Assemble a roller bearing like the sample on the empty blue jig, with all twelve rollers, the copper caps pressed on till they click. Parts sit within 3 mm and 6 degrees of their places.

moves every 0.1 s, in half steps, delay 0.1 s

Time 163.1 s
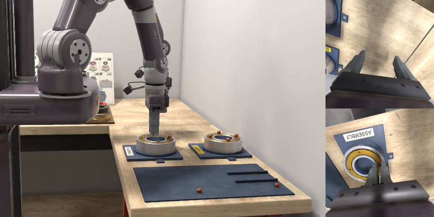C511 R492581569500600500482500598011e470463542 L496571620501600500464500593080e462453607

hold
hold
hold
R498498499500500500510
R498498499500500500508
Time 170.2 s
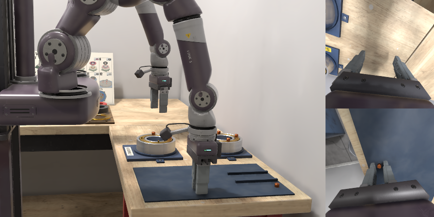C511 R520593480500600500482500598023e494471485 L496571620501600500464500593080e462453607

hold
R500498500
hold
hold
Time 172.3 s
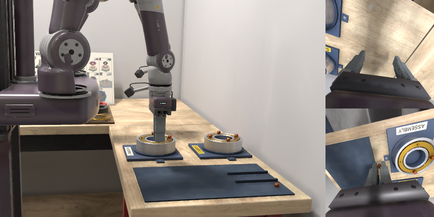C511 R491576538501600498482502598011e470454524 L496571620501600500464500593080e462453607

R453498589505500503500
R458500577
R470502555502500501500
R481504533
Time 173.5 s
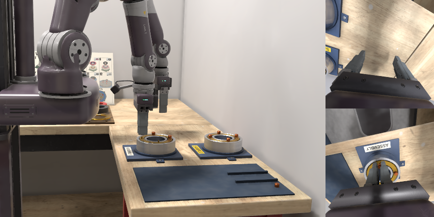C511 R482578556500600500482500598011e465456535 L496571620501600500464500593080e462453607

hold
hold
R499498496
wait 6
R498502499
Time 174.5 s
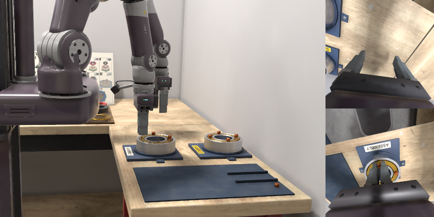C511 R482578555500600500482500598011e465456535 L496571620501600500464500593080e462453607

R496506499
R498508499
R498510499
R498510499
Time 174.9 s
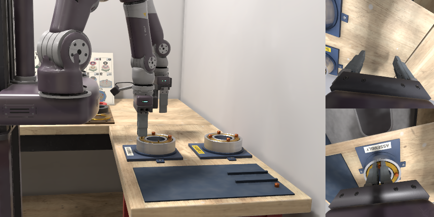C511 R482580555500600500482500598011e466458536 L496571620501600500464500593080e462453607

R498508499
hold
R499500498
hold
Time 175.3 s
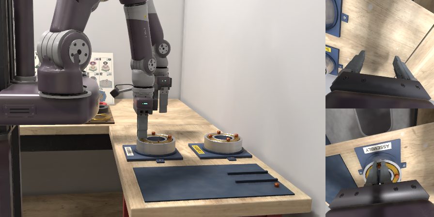C511 R482581555500600500482500598011e466459536 L496571620501600500464500593080e462453607

hold
R499500498500500500510
R499500498500500500508
hold
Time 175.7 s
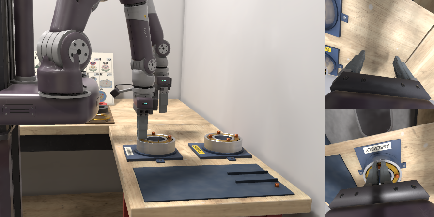C511 R482581555500600500482500598019e466459536 L496572620501600500464500593080e462453607

hold
R498492499
R497480497
R497480497
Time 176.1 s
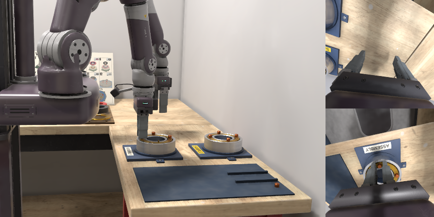C511 R482579555500600500482500598019e466457536 L496571620501600500464500593080e462453607

R498488499
hold
R500498500
R499498498500500500481
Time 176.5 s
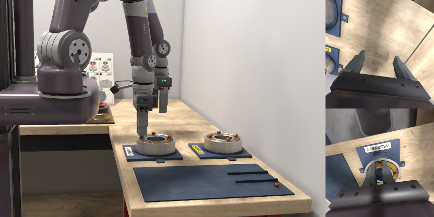C511 R482578555500600500482500598019e465456535 L496571620501600500464500593080e462453607

hold
hold
hold
R498500501
R500506500
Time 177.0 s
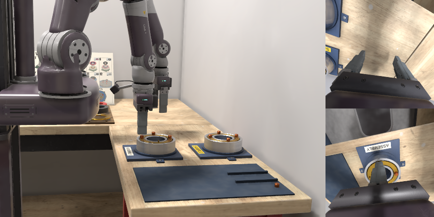C511 R482578555500600500482500598000e465456535 L496571620501600500464500593080e462453607

R499510498
hold
hold
R498506499
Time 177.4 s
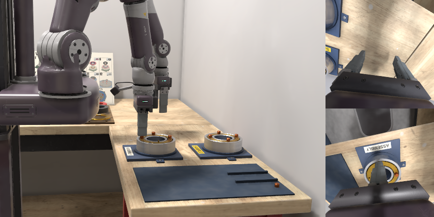C511 R482579555500600500482500598000e466457536 L496571620501600500464500593080e462453607

R498512499
R498516499
R498520499
R498522499
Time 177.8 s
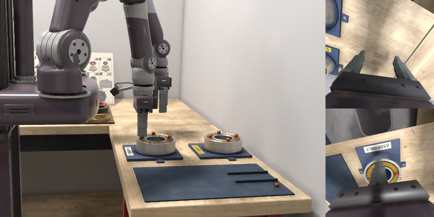C511 R482580555500600500482500598000e466458536 L496571620501600500464500593080e462453607

R498524499
R498526499
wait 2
R498510499
R503494495500500500510
R529486477500500500506
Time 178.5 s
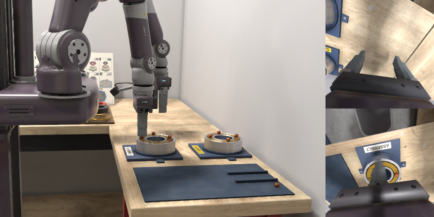C511 R482580555500600500482500598000e466457535 L496572620501600500464500593080e462454607

R560484455500500500497
R578490439
R584496433500500500504
R590498431
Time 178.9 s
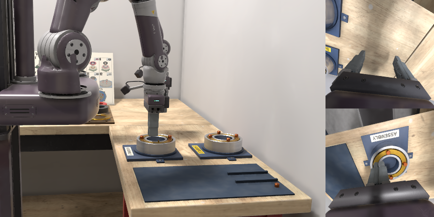C511 R495578546499600500482500598007e474457527 L496571620501600500464500593080e462453607

R589498434499500498503
R587498434
R588498432
R588498432
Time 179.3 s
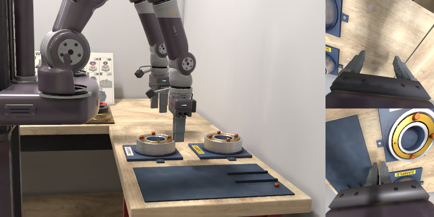C511 R517577531499600501482499598010e485460518 L496571620501600500464500593080e462453607

R588498432497500497505
R589498434
R588498432
R586498433
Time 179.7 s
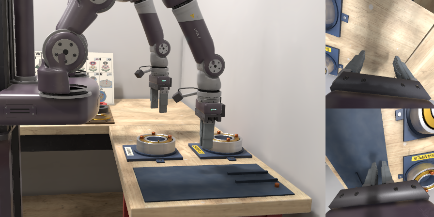C511 R533578519499600501482499598015e494465509 L496571620501600500464500593080e462453607

R589498434499500498505
R589498434
R587498434
R585504435
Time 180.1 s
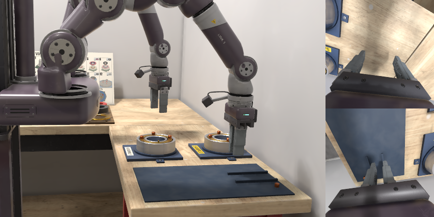C511 R553578505499600501482499598020e503475501 L496571620501600500464500593080e462453607

R578514441498500499503
R565532451
R551544462
R532538476
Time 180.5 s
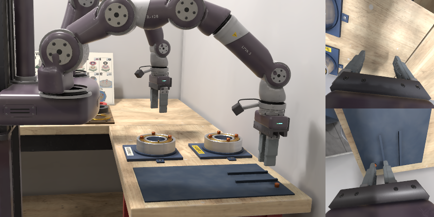C511 R568583494499600500482499598023e511490495 L496571620501600500464500593080e462453607

R517526487
R507512494
hold
hold
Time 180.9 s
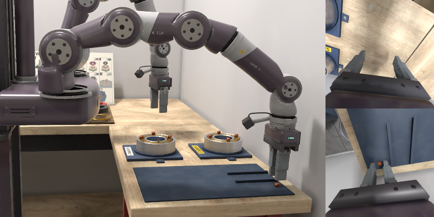C511 R572588491500600500482500598023e512496494 L496571620501600500464500593080e462453607

hold
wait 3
R499496502
hold
hold
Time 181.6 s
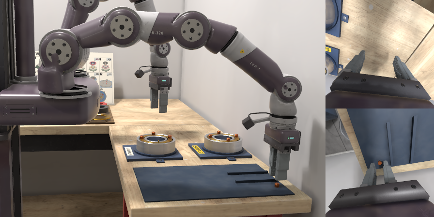C511 R572588492500600500482500598023e512495495 L496571620501600500464500593080e462453607

hold
R498510501
R498522501
R498526501
R500520500
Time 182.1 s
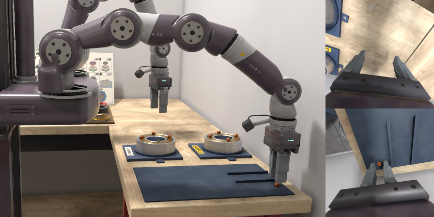C511 R572591492500600500482500598023e513499495 L496571620501600500464500593080e462453607

R498510501
R498502501
hold
R498498501500500500477
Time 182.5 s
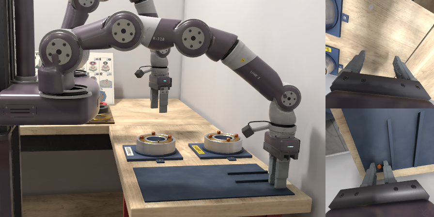C511 R572593492500600500482500598023e513500495 L496571620501600500464500593080e462453607

hold
hold
hold
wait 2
R498482499
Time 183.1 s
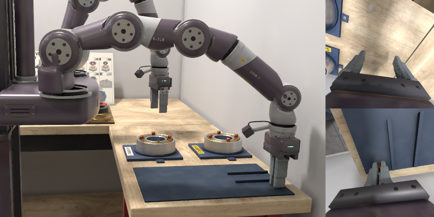C511 R572593492500600500482500598011e513500495 L496571620501600500464500593080e462453607

R496464501
R486438508
R470424519
R448432536
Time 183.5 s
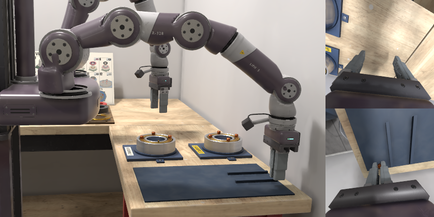C511 R571584493500600500482500598011e510488496 L496571620501600500464500593080e462453607

R426456551
R414478561
R412492562
R410498562
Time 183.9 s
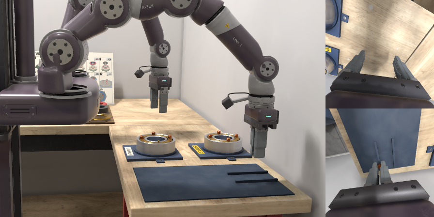C511 R555576504501600499482501598011e501472502 L496571620501600500464500593080e462453607

R411498564
R411498564
R410500562
R408500563
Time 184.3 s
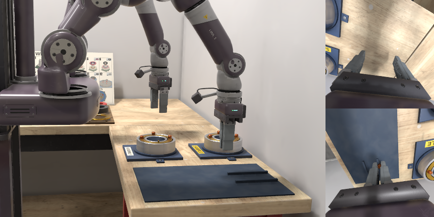C511 R535576518500600499482501598011e492464510 L496571620501600500464500593080e462453607

R409500565
R412500562502500501500
R410500562
R410498562
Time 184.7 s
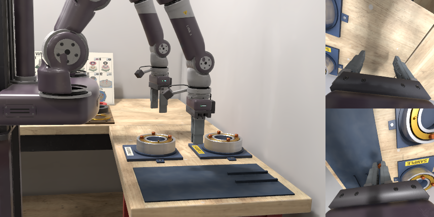C511 R516576532501600500482500598011e483459518 L496571620501600500464500593080e462453607

R412498562
R420500555
R431500548
R450502534
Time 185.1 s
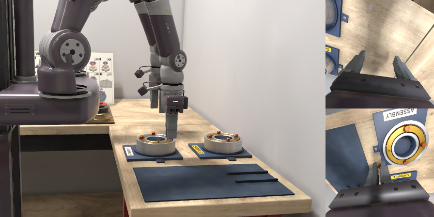C511 R501576542501600499482501598011e474456526 L496571620501600500464500593080e462453607

R469504522
R486506508
R494506502
R498504499
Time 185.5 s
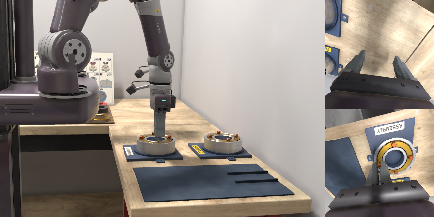C511 R495577546500600500482500598011e472457528 L496571620501600500464500593080e462453607

R498504499
hold
hold
hold
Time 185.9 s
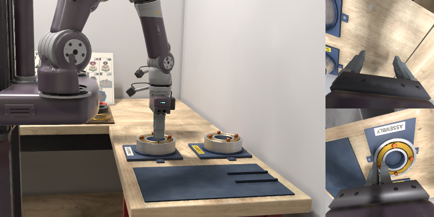C511 R495578546500600500482500598011e473457528 L496571620501600500464500593080e462453607

hold
hold
R499500498
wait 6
R499500498
R498504499
R498508501
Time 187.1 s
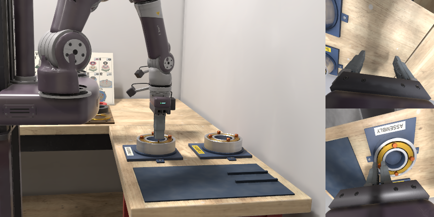C511 R495579546500600500482500598011e473458529 L496571620501600500464500593080e462453607

R498508501
R499508498
R499508498
R498506499
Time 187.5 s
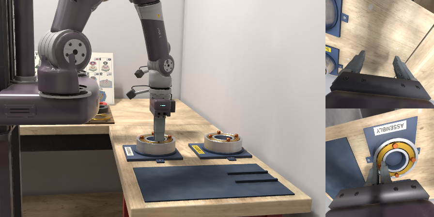C511 R495581546500600500482500598011e474459530 L496571620501600500464500593080e462453607

hold
hold
R498500499500500500510
R499500498500500500508
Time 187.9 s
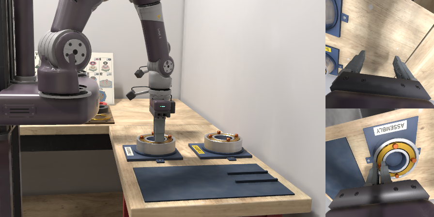C511 R495581546500600500482500598021e474459530 L496572620501600500464500593080e462453607

R499498498
R498486499
R498476499
R498482499
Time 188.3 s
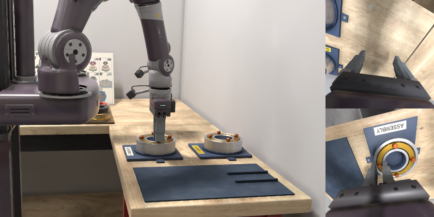C511 R495579546500600500482500598019e473458529 L496571620501600500464500593080e462453607

hold
hold
R499498498500500500481
hold
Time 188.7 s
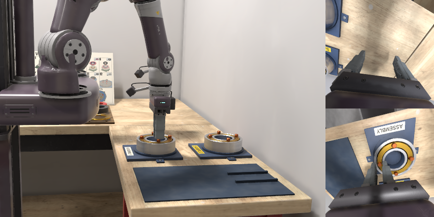C511 R495578546500600500482500598000e473457528 L496571620501600500464500593080e462453607

hold
hold
R498500499
R498506501
R500510500
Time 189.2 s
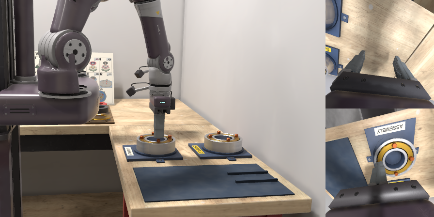C511 R495579546500600500482500598000e473458529 L496571620501600500464500593080e462453607

R499506498
hold
hold
R498506499
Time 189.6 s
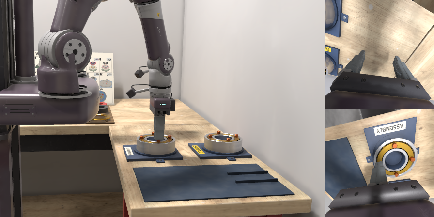C511 R495579546500600500482500598000e473458529 L496571620501600500464500593080e462453607

R498512499
R498516499
R498520499
R498522499
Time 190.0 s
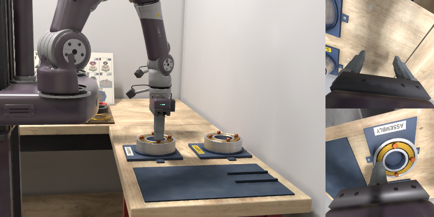C511 R495580546501600500482500598000e474458529 L496571620501600500464500593080e462453607

R498524499
hold
hold
R498512499
R499494496501500502510
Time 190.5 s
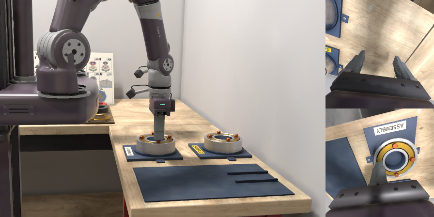C511 R495580546501600500482500598000e474459529 L496572620501600500464500593080e462454607

R503464491501502502508
R511438480500508500520
R524452455499520498500
R540482430500530500540
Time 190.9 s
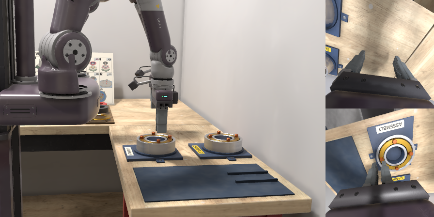C511 R498571542500600500489500599030e471453523 L496571620501600500464500593080e462453607

R551496418500534500526
R553498418500534500519
R545500426499530498500
R536498437498526499506
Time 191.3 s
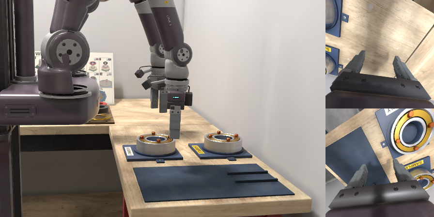C511 R509571526500600501513499599074e477453513 L496571620501600500464500593080e462453607

R525498457498518499500
R515498473498512499500
R506500486
R503500495500502500500
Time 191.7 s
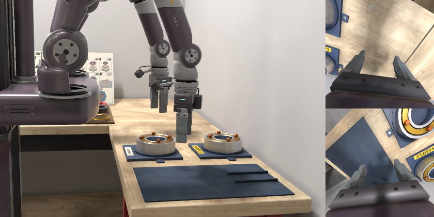C511 R513571519500600500522500597079e479453510 L496571620501600500464500593080e462453607

hold
R498498499
hold
hold
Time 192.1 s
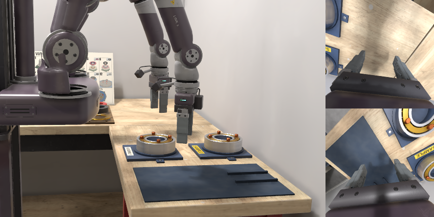C511 R513571519500600500523500597079e479453510 L496571620501600500464500593080e462453607

hold
hold
hold
hold
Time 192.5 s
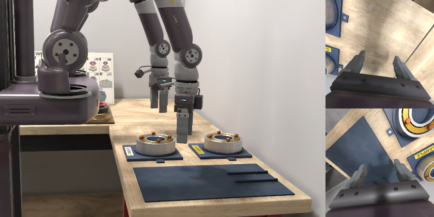C511 R513571519500600500523500597079e479453510 L496571620501600500464500593080e462453607

hold
hold
hold
hold
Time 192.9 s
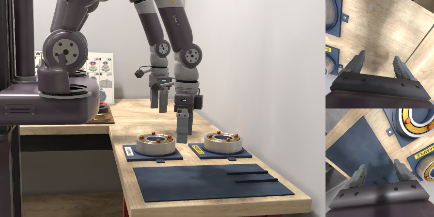C511 R513571519500600500523500597079e479453510 L496571620501600500464500593080e462453607

done
